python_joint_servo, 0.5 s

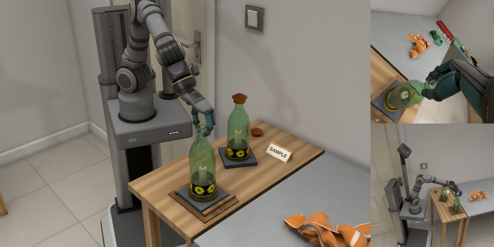R joints -44 14 -42 94 30 44 -35, 538 108 240, 0 0 -100, 91 41 0, 19, tips 13 21 105, 20 51 105, 5 53 105. Torso joints 501. Base. Camera 1392 -170 774, -84 23 -50, 28 96 -4
arm.servo_j([-0.766, 0.239, -0.732, 1.637, 0.525, 0.764, -0.607])
arm.gripper.move(0.019)
arm.move_thumb(0.013, 0.021, 0.105)
arm.move_index(0.020, 0.051, 0.105)
arm.move_middle(0.005, 0.053, 0.105)
torso.move(0.501)
base.move(0.000, 0.000, 0.000)

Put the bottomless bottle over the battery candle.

arm.servo_j([-0.762, 0.234, -0.727, 1.665, 0.533, 0.741, -0.622])
arm.gripper.move(0.003)
arm.move_thumb(0.013, 0.037, 0.100)
arm.move_index(0.019, 0.044, 0.103)
arm.move_middle(0.005, 0.043, 0.102)
